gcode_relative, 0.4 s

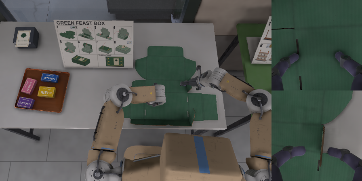R 527 -124 56, 22 23 -95, 7 -97 -22, 40, tips 0 -29 130, 0 28 130. L 433 76 18, 23 1 -97, 1 -100 0, 76, tips 0 47 146, 0 -46 147. Base. Camera 29 160 1297, 34 1 -94, 5 -100 1

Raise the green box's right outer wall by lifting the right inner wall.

T1 G91 G1 X-45.7 Y-6.6 Z-0.6 A-2.1 B2.2 C-0.5 S40.0
T2 G91 G1 X0.0 Y0.0 Z0.0 A0.0 B0.0 C0.0 S61.2
